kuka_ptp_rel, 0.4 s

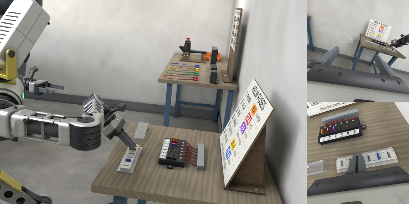R joints 92 40 -92 121 -134 101 103, 489 -183 51, 65 -32 -69, -44 -90 0, 4. L joints -28 16 79 128 118 -81 136, 253 411 104, 89 -45 -7, -44 -89 8, 110. Torso joints 222. Base. Camera 172 -1259 572, 33 90 -30, 95 -32 7

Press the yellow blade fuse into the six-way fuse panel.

R: PTP_REL {A1 2.41, A2 -0.36, A3 2.26, A4 -8.27, A5 2.07, A6 -3.14, A7 -7.36}
R: GRIP(0.0)
